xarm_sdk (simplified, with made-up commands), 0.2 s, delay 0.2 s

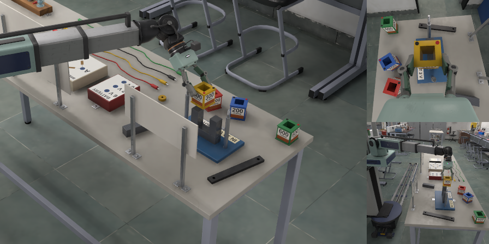R 729 -450 176, -4 -74 -67, -100 5 0, 57. Base. Camera -550 -1511 1260, 60 53 -59, 68 -73 4
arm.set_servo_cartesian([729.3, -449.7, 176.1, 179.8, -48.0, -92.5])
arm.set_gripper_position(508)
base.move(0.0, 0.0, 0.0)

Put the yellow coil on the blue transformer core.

arm.set_servo_cartesian([718.4, -437.8, 165.1, 179.8, -48.0, -90.3])
arm.set_gripper_position(421)
base.move(-0.1, 0.0, 0.0)
